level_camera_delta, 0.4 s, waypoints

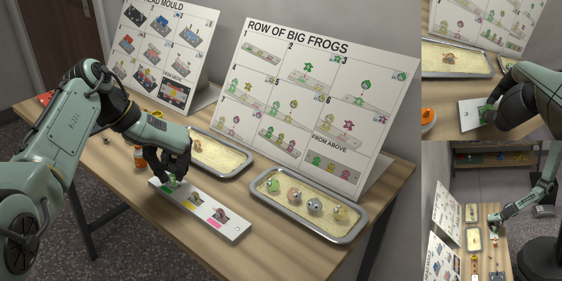R -100 509 600, 0 100 -2, 100 0 9, 3, tips 20 41 148, 22 72 150, 8 54 75, -13 52 67. Camera 551, -2 57 82, 100 3 0

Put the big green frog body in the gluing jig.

R500502501498513501497t501509498i501491497m500500500r500500500
